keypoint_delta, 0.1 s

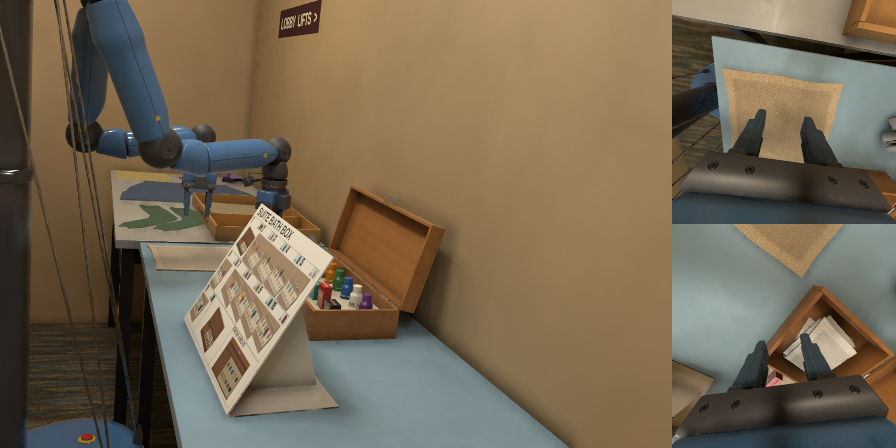R -132 396 1671, 1 100 0, 38 0 92, 46. L -371 401 1892, -1 100 0, 95 1 30, 50. Base. Camera 1344, 2 20 98, 99 -11 0

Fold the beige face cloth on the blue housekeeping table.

R475500503491501503508501495 L499502501 B500500500
